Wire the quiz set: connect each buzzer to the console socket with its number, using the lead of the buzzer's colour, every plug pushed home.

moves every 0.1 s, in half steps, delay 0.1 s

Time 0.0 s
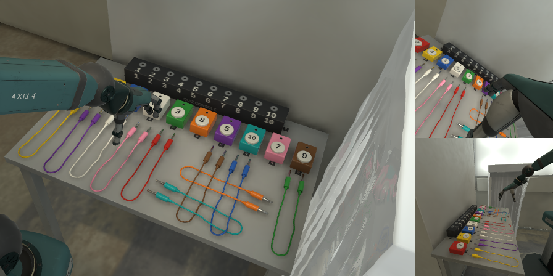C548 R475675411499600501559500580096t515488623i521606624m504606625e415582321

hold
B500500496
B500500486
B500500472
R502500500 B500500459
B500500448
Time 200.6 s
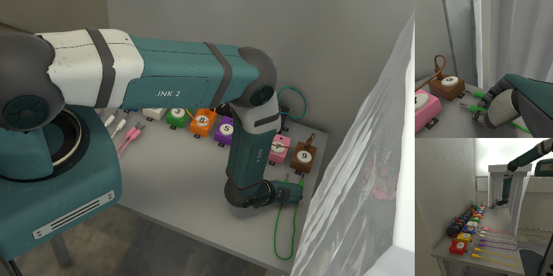C548 R575731411521574564596495474002t517534624i517557625m506544565e526608378

R476426457492500496500
R475398485484490495500t502516495
R444408499478478491500
R406434505473470487500
R385460516471462485500t504516494
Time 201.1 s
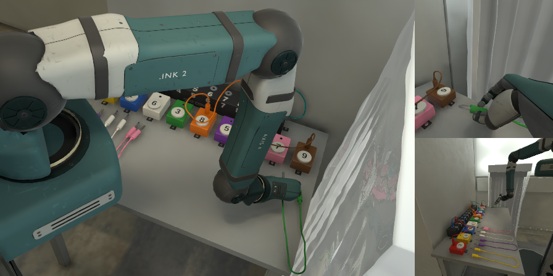C548 R565712400522580556597488479003t516534624i517557625m506545563e530587376

R377478528469456484500
R374488538465448482500
R374492544465444480500
R374494546465440476500
R376496546467436474500
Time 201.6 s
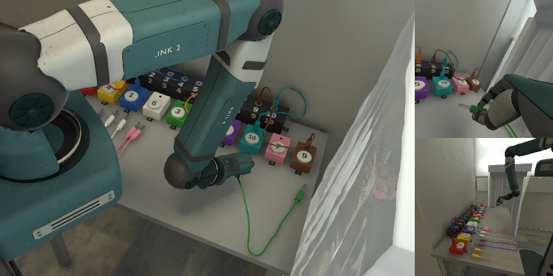C548 R534706406517591538593472526003t517534624i517557625m506545563e522582390

R378496544469434472500
R378496542470432469500
R378496544472428467500
R382494550474426465500
R401488567476428463500
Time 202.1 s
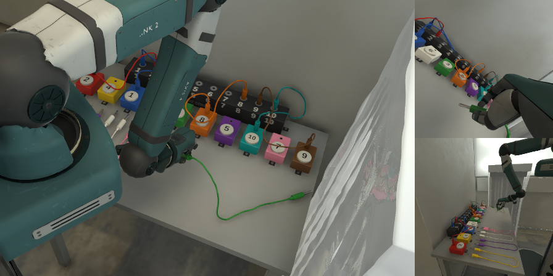C548 R502704416525594522549468581003t518534624i517557625m506545563e503585411

R424480588480432463500
R459472606482442461500
R494468616484452461500t503516495i501485495
R514464621486462463500
R524464619486466465500
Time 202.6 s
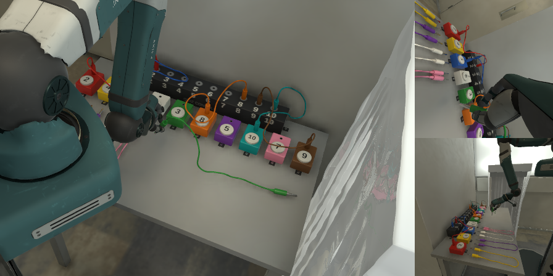C548 R489699439546586524487479597003t518534624i517558625m506545562e481573422

R528468619488470467500
R532478619488474469500
R536500610491478472500
R535524598493482476500
R523554567495488484500t499514495i503484493
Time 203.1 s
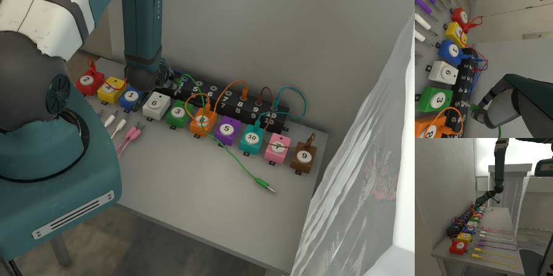C548 R498692471563572530459498591002t521535624i516558626m506545562e477565422

R510576534498494492500
R501572512
R498554502
R496530498
Rt497512496i502487495
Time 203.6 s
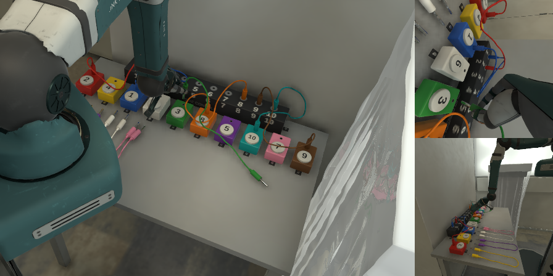C548 R502708481567567532453504588002t521535624i516558625m506545562e477582424

R498502498t497507498i501491497
Rt497505499i501493498
hold
Rm500500501
R500500500500498498500
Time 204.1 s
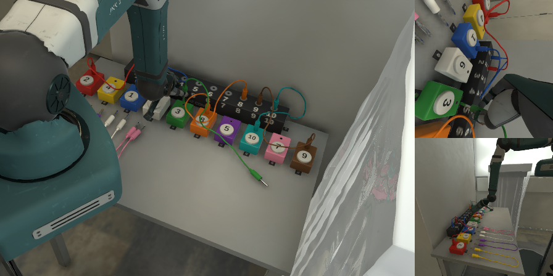C548 R501709481567567532453504588004t518533625i516558625m506545562e477583424

R498506500492492492500
R498510500485488489500
R500512502490490491500
R500512500496496496500
R500512500
